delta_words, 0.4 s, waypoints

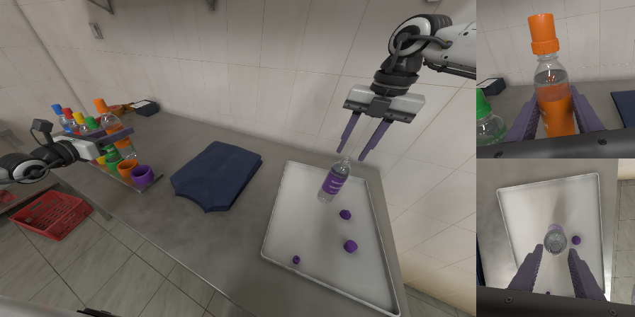R 321 275 357, 0 100 0, 76 0 -64, 44. L -417 290 509, 29 15 95, 96 0 -29, 47. Base. Head 14 40. Camera 504, 0 64 76, 100 0 0

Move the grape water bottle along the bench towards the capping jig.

R right 0 tipaway 0 L left 39 down 28 away 5 tipnear 1 ccw 3 close 4 B500500500 E501500
